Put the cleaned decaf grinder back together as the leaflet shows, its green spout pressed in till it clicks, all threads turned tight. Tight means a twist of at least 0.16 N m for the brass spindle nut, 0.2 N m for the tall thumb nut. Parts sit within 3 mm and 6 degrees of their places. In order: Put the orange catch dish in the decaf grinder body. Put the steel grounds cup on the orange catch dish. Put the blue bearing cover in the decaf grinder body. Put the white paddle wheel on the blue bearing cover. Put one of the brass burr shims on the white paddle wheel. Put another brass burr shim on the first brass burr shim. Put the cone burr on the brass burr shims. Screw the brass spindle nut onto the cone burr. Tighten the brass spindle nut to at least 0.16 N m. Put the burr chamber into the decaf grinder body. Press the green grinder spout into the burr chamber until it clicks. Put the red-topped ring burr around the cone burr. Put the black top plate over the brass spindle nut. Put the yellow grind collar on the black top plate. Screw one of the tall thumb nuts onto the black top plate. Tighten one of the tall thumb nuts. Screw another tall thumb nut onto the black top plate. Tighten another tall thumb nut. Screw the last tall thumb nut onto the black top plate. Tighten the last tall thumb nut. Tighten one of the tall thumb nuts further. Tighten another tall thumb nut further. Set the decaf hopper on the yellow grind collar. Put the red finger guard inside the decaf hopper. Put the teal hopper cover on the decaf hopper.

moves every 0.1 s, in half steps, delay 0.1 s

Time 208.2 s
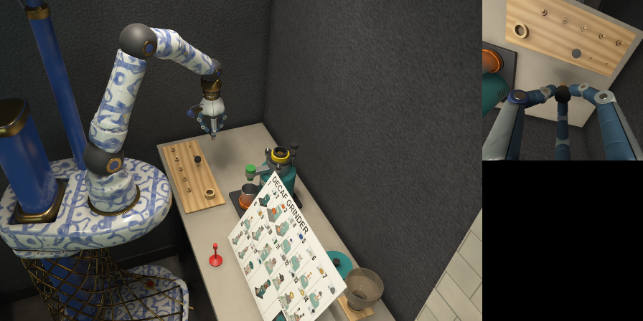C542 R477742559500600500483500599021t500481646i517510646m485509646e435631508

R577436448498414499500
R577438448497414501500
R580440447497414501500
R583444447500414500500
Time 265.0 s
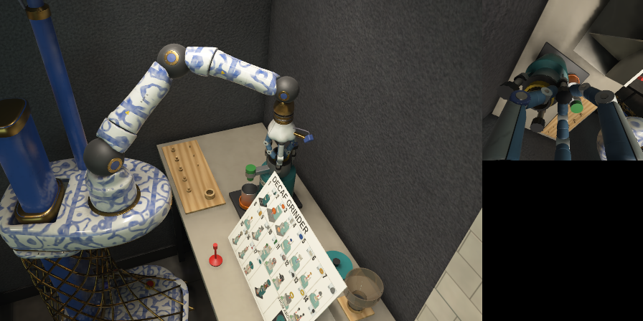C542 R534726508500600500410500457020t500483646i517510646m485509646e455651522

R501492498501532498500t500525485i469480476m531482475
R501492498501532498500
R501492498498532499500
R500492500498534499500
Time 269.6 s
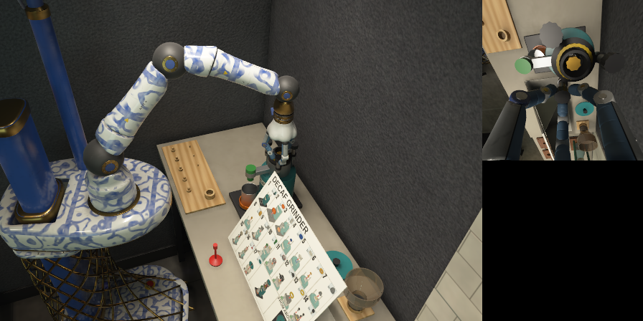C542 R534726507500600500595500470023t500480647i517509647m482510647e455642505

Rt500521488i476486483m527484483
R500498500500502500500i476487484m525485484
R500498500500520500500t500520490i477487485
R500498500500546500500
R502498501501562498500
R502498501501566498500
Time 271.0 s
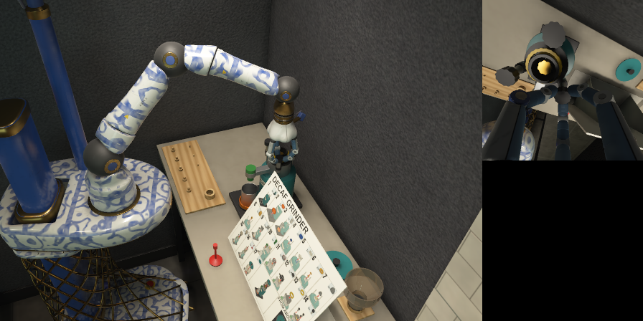C542 R534726507500600500521500402020t500482646i516509646m484510646e455645512

R500496500501542498500
R500496500499542497500
R502496501498542499500
R502496501500542500500
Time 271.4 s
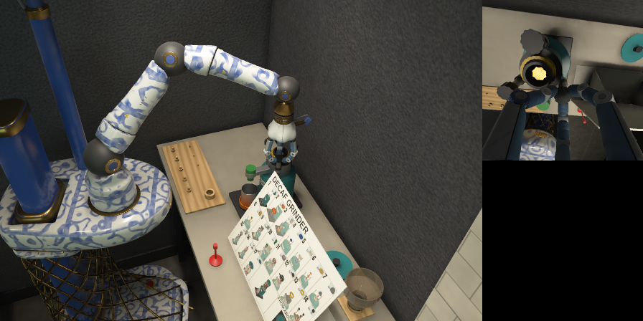C542 R534726507500600500491500400020t500482646i516508646m484510646e455646514

R502496501501542498500
R502496501501542498500
R502496501501542498500e499510516
R502496501498542499500i466485475m530477475
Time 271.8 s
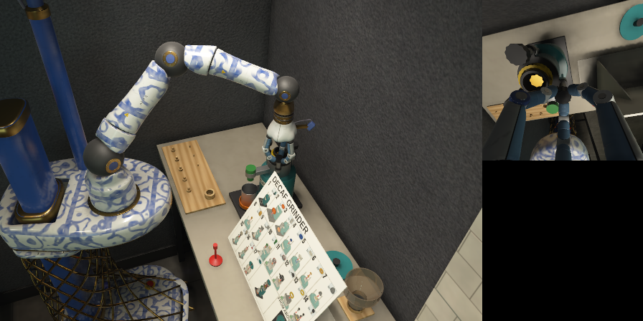C542 R534726507500600501461500408020t500483646i517508646m486511646e455647516

R502496501498544499500
R502496501501544498500i466486475m528475475
R502496501501542498500
R503496499501542498500
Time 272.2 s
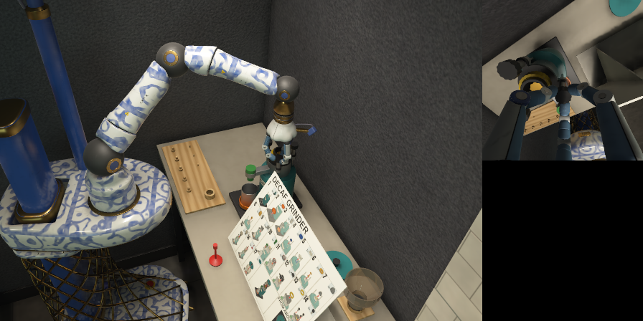C542 R534726507500600500435500424020t500483646i517508646m486512646e455649519

R503496499499534497500
R502496501498522499500t500525485i465487475m527474476
R502496501500516500500
R503496499500514500500
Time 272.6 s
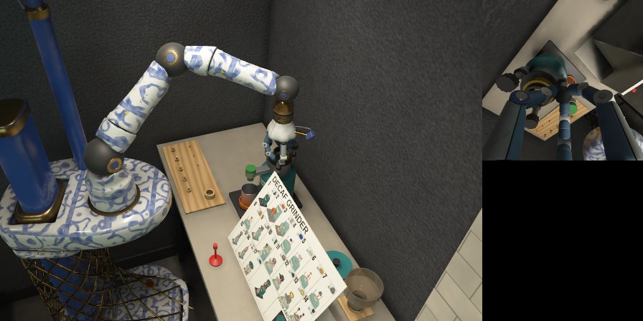C542 R534726507500600500419500442020t500483646i517508646m487512646e455650521

R503496499501514498500
R502496501501516498500i464487474m526473476
R502496501500516500500
R502496501500514500500
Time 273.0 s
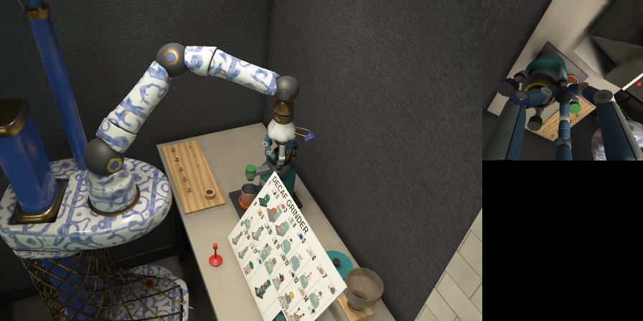C542 R534726507500600500413500450020t500483646i517508646m487512646e455650521

R502496501501514498500
R502496501499516497500i463488474m526472475
R502496501498516499500
R503496499500514500500
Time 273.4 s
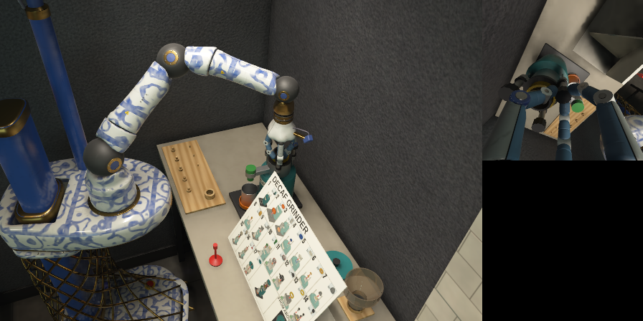C542 R534726507500600501409500458020t500483646i517508646m486512646e455651522

R503496499500514500500t501525485i463489474m525471476
R502496501501516498500
R502496501501516498500
R502496501500516500500
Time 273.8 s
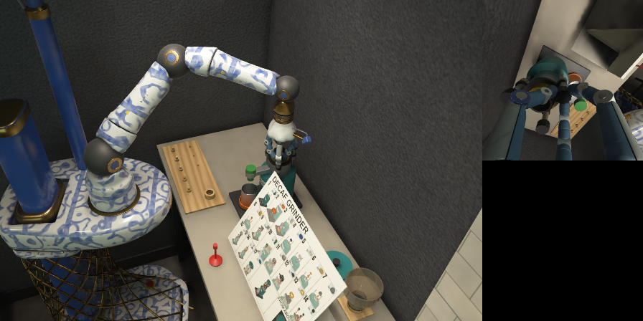C542 R534726507500600500405500469020t500483646i517508646m486512646e455652522

R502496501498514499500t501525485i462490474m525470475
R500500500500494500500
hold
hold
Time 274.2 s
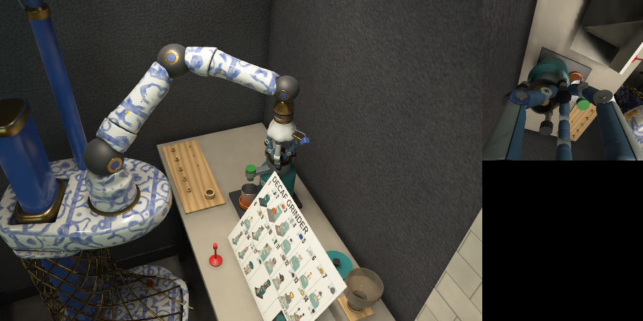C542 R534726507500600500404500473020t500483646i517508646m486511646e455652522

hold
Rt501525485m525470475
Rt500513493i480492489m515484489
R500498500t500501500i500499500m501500500
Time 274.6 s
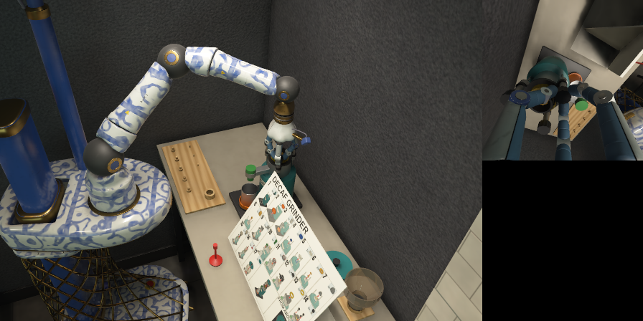C542 R534726507500600500404500471020t500483646i516509646m486511646e455652522

R500496500t500499500i501500500m499500500
R502494501t500499500i501501500m499501500
R500486500t500498499i500501499m498500499
R500472500t500498499i501501499m498500499
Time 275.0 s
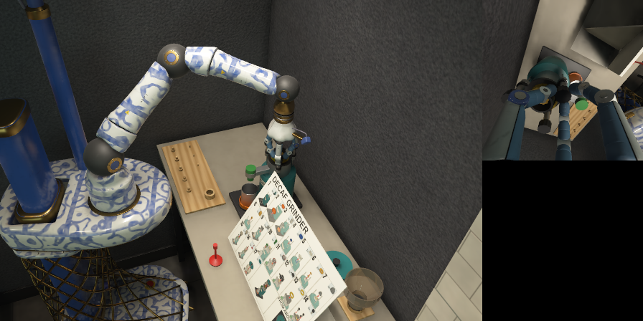C542 R534726507500600500404500471024t500481647i519509647m484512647e455651522

R500468500500496500500t500495500i503503499m494501500
R500476500500488500500
R500482500500476500500t500496501
R501482503500464500500m498500500
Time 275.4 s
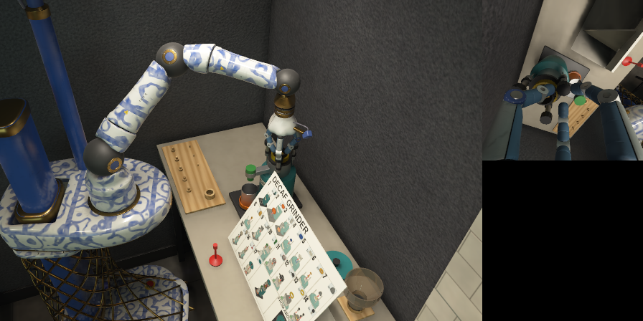C542 R534720507500600500405500468032t500476646i521512646m480513646e454650521

R504480505500450500500
R506478506499436502500
R506480506501426503500i500500501
R507480507501418503500
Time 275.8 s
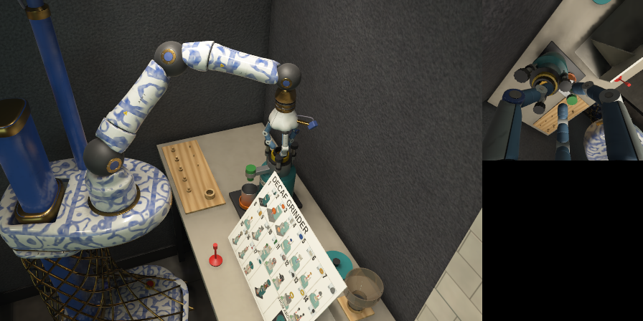C542 R534716508500600500422500437035t500475647i523513646m478513646e454647518

R506480509500414500500
R508482510500412500500e504496486
R509484511499412502500e509500489
R511486512501412503500e512502486
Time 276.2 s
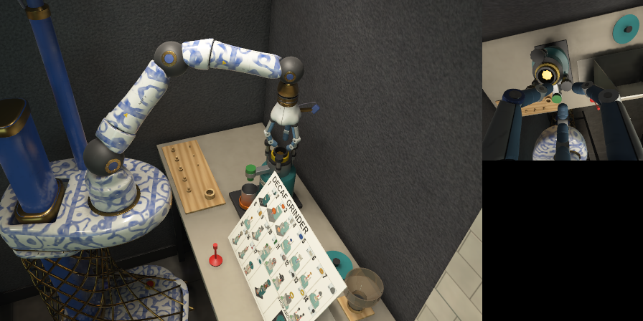C542 R536712510500600500474500404035t500474647i523513647m478513646e455646514

R509486511501414503500
R510486514500414500500
R512488515500412500500
R512490515501412503500
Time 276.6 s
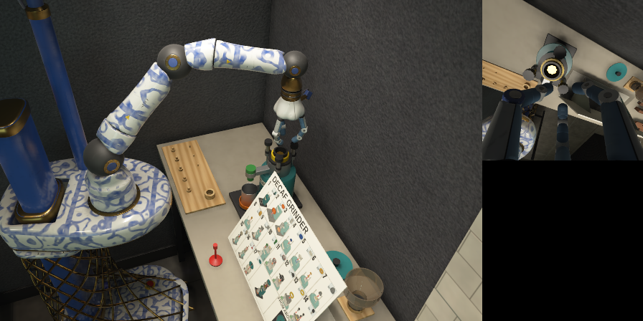C542 R538709513500600500536500407035t500474647i523513647m478513646e457646511

R513492513501412503500
R513494516500412500500
R511496517500412500500
R510500514499414502500
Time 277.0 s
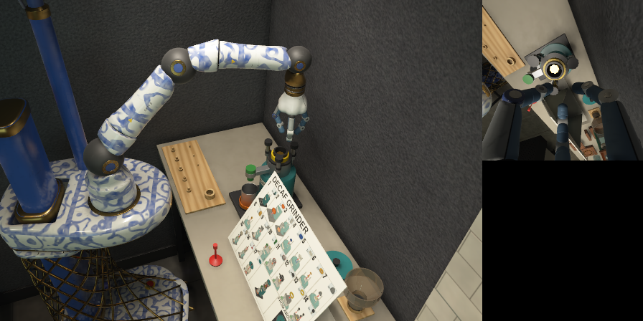C542 R541707516500600500585500448035t500474647i523513647m478513646e460647508

R511502512499414502500
R512504515501412503500
R511504512501412503500
R509508511500412500500e512510500
